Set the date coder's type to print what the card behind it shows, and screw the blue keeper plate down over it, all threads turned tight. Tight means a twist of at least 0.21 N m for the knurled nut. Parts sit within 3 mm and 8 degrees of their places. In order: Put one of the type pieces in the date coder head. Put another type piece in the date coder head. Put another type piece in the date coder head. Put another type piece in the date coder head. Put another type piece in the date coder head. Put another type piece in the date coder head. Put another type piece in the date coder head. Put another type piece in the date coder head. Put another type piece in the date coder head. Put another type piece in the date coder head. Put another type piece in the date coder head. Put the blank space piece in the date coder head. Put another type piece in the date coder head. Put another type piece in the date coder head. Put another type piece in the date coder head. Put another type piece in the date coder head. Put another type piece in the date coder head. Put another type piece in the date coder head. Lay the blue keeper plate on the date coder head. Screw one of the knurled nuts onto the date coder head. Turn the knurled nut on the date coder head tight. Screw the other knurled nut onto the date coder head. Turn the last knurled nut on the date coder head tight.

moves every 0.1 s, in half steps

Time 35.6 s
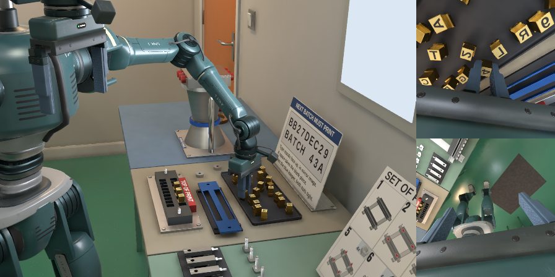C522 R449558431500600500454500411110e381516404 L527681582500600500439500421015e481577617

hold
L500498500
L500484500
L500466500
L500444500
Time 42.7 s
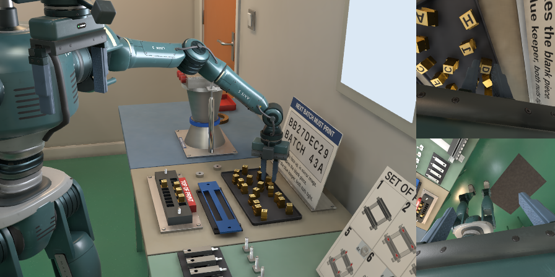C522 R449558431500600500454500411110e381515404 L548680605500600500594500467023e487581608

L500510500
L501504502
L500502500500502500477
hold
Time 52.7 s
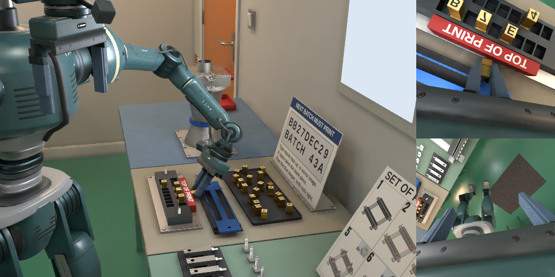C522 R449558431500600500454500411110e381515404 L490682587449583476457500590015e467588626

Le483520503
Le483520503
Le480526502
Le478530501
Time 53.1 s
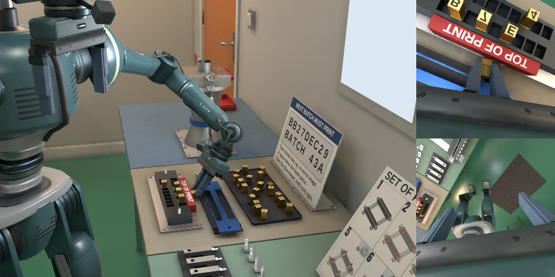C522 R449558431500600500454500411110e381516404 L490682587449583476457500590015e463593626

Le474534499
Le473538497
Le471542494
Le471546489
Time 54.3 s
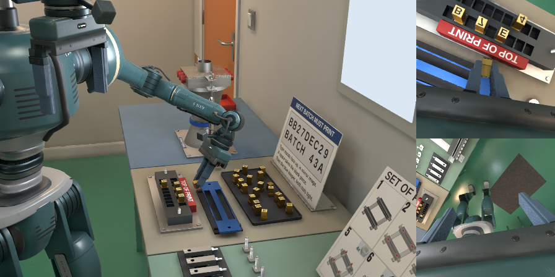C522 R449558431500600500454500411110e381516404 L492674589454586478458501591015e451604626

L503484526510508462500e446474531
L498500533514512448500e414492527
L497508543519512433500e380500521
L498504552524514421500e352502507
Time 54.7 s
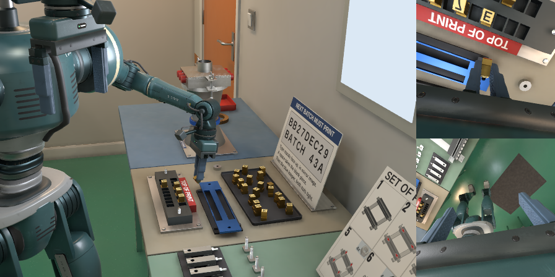C522 R449558431500600500454500411110e381516404 L492673597495600492468506595015e433601632

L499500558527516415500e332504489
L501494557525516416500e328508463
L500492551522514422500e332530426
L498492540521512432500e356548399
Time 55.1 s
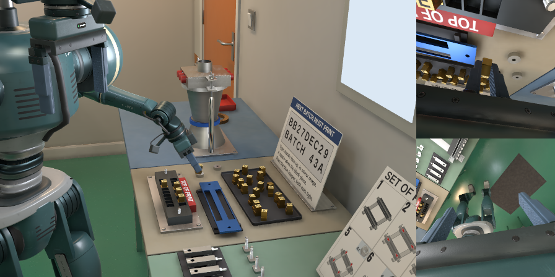C522 R449558431500600500454500411110e381516404 L492671609553584507482503598015e396604624

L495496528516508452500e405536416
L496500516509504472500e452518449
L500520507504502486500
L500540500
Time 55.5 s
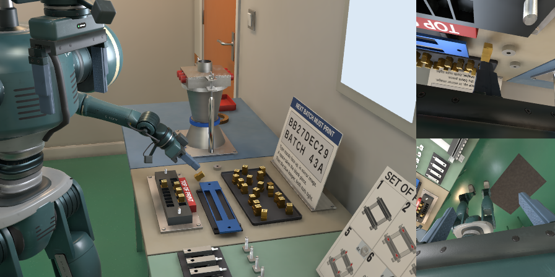C522 R449558431500600500454500411110e381516404 L492672612569572510486500599000e383609611

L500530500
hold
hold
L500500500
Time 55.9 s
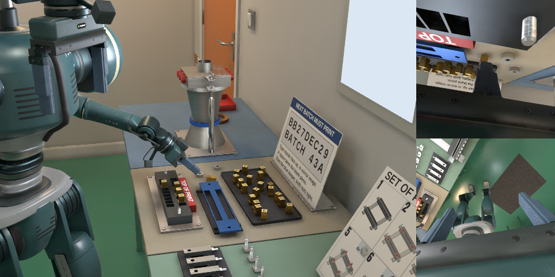C522 R449558431500600500454500411110e381516404 L491676612569572510486500599000e383611610

hold
hold
L503494501493492504529
L504488500482482508500
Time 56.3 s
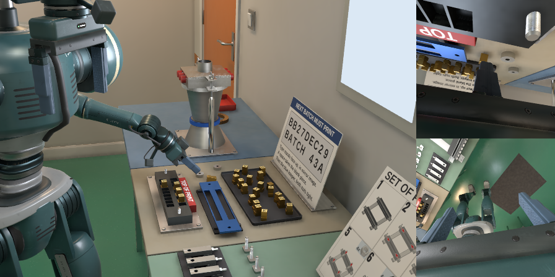C522 R449558431500600500454500411110e381516404 L492675613567574510482504598003e384611611

L509486499467466515500
L511486503456448523500
L513486502452438528500
L514488501454434529500
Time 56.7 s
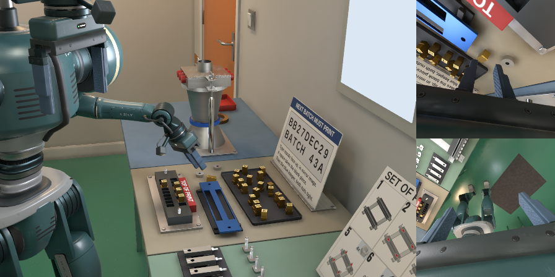C522 R449558431500600500454500411110e381516404 L495672613549587507442527577029e391617612

L513490502460430530500
L513492502463430531500
L513494502467426531500e582542490
L511496503473424534500e585538488
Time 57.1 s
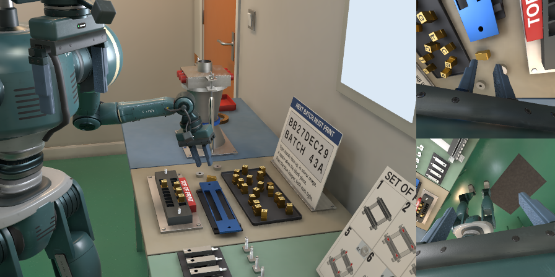C522 R449558431500600500454500411110e381516404 L498670613525597502406524526029e407626610

L512498500479422535500e584512509
L512498500483424535500e576480539
L511500503488422535500e574460552
L513502502493420536500e576450551
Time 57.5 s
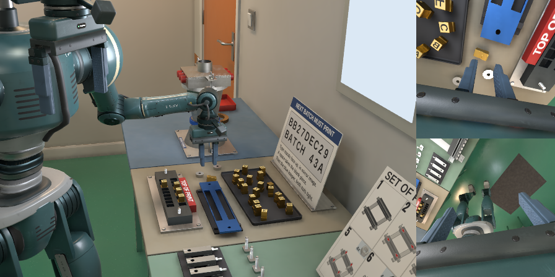C522 R449558431500600500454500411110e381516404 L500670613501600498403501474029e425624616

L513504502501420537500e577446545
L513504502506422538500e577444536
L512506500510422538500e581442527
L513508499515422538500e584440518
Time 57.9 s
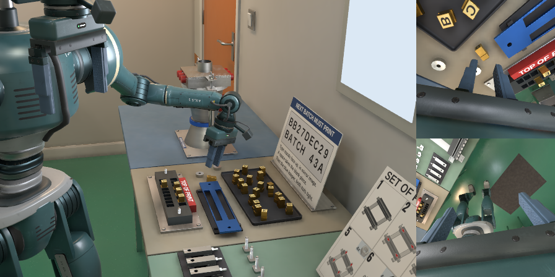C522 R449558431500600500454500411110e381516404 L503672614471595494446478419029e443611625

L514510501520426539500e587446503
L514510504524428542500e588464484
L512514505528432540500e578490466
L511518503530438536500e571508454
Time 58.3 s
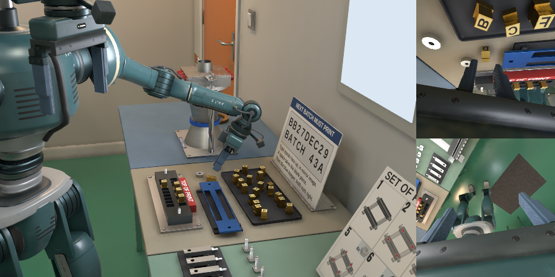C522 R449558431500600500454500411110e381516404 L506674614447584489502488401029e462604621

L509516499525456527500e556510456
L507512500517474518500
L503508501508488509500
hold
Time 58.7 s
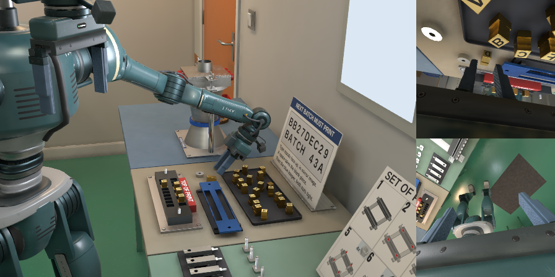C522 R449558431500600500454500411110e381515404 L507676614439578487520500402029e471606614

L500500500
hold
hold
L497504499
L492506498502500499500
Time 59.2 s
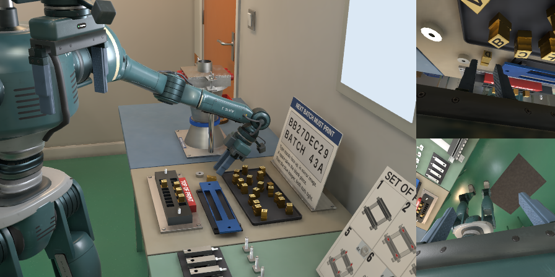C522 R449558431500600500454500411110e381516404 L507677614440579488520500402029e470606614

L492506498
L492506498
L492508498
L493508500
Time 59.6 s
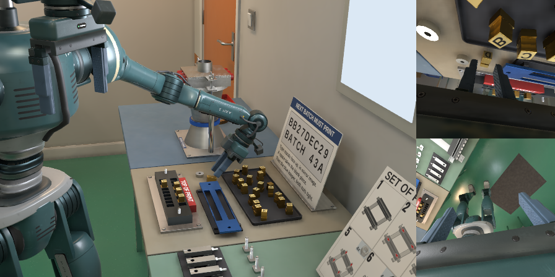C522 R449558431500600500454500411110e381516404 L505678614440579488520500402029e469606615

L496510500
L497512499
L497512499
L497510499
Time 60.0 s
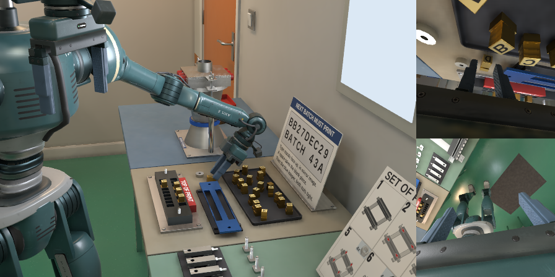C522 R449558431500600500454500411110e381516404 L504681614440579488520500402029e468607614

L497510499
L497510499
L497510499
L497510499
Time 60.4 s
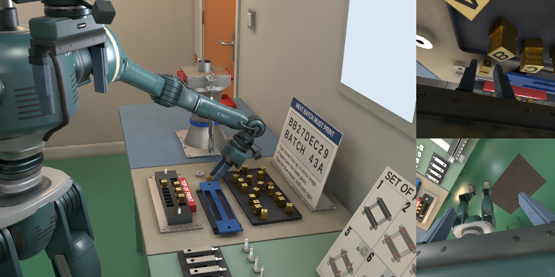C522 R449558431500600500454500411110e381515404 L503683614440579488520500402029e468608614

hold
hold
L500500500500500500471
hold
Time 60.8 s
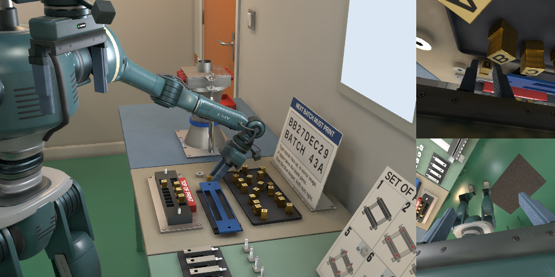C522 R449558431500600500454500411110e381515404 L503684614440579488520500402022e468609614

hold
hold
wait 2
L500494500
L500486500502498499500
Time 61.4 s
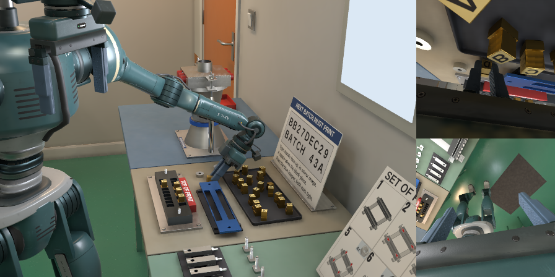C522 R449558431500600500454500411110e381516404 L503684613440579488520500402015e468608614

L498476501511494496500
L499472503525488492500
L501476502547476485500
L501484502565466476500
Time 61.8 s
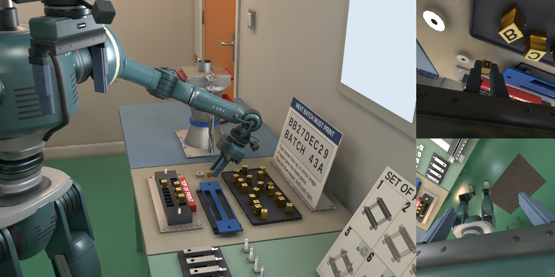C522 R449558431500600500454500411110e381516404 L503678614447585500531519407015e463603621

L501488502571458468500e476470530
L502490503574454460500
L502494503569456455500
L504496502568456449500
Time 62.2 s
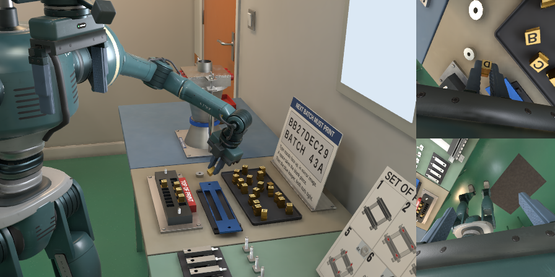C522 R449558431500600500454500411110e381515404 L504676615468588534566547442015e459597626

L502498503565456444500
L503500501560456440500e500526488
L503504501555460436500e513520483
L503506501551466436500e521516481
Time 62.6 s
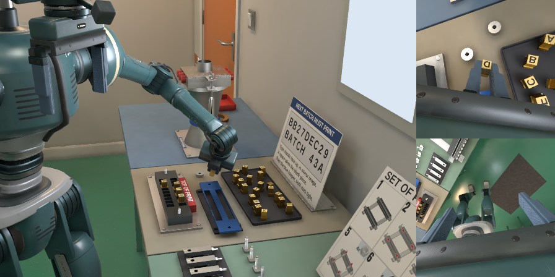C522 R449558431500600500454500411110e381516404 L504676615489575566596525486015e460601624

L501506502536478451500e517516481
L501506502521486469500
L501512502510492485500
L500518500
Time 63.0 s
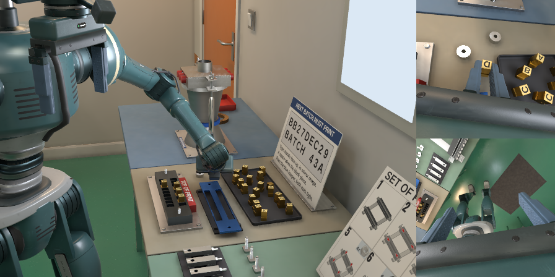C522 R449558431500600500454500411110e381515404 L504678615499562578600500501015e462606620

L500512500
hold
hold
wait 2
L500502500
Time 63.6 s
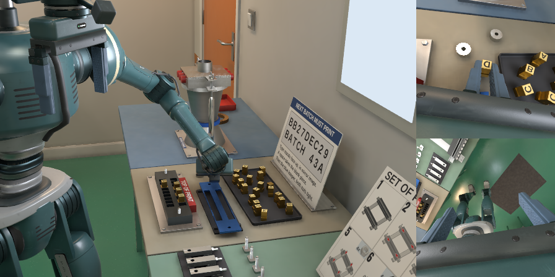C522 R449558431500600500454500411110e381516404 L504680615499562578600500501015e462607620

L500506500
L500510500
L500510500
L500500500
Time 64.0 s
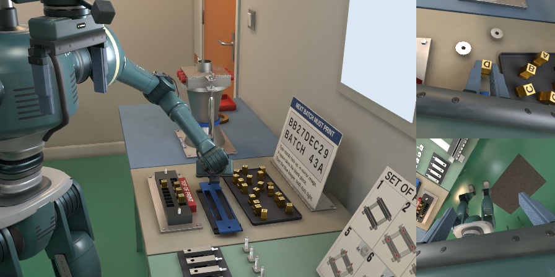C522 R449558431500600500454500411110e381515404 L504681615499562579600500501015e461608619

hold
hold
hold
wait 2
L500500500500500500512
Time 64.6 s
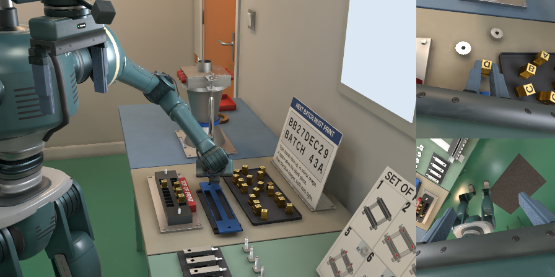C522 R449558431500600500454500411110e381516404 L504681615499562578600500501015e461607619

hold
hold
hold
L500498500
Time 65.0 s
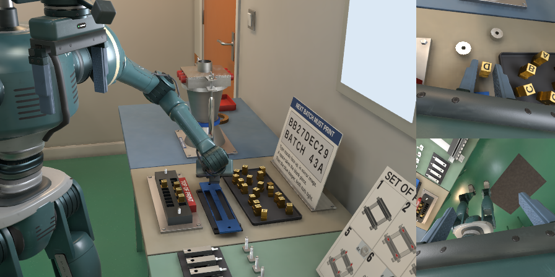C522 R449558431500600500454500411110e381516404 L504681615499562578600500501027e461607619

L500492493
L500482488e510488501
L500466484e516476504
L501456481500502500496
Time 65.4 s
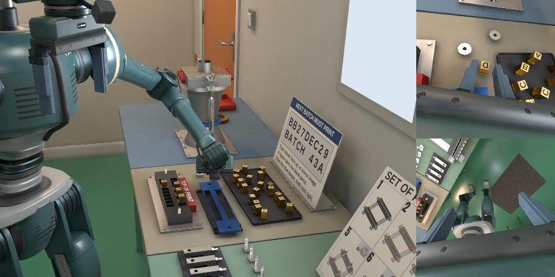C522 R449558431500600500454500411110e381515404 L504676613499562578600500501027e463604620

L498468489495506507500
L499486498487514517500
L500496504476530530500
L500498507466544541500
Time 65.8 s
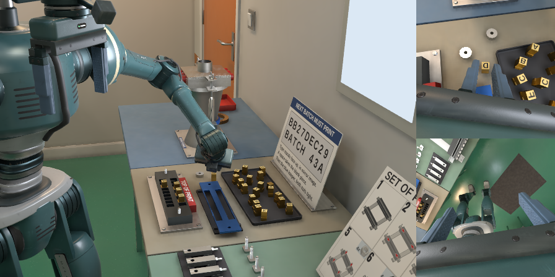C522 R449558431500600500454500411110e381515404 L504672612500572569597516482023e464596624

L500498507459552545500
L501500506458558543500
L501502506458564538500
L500504504457566534500
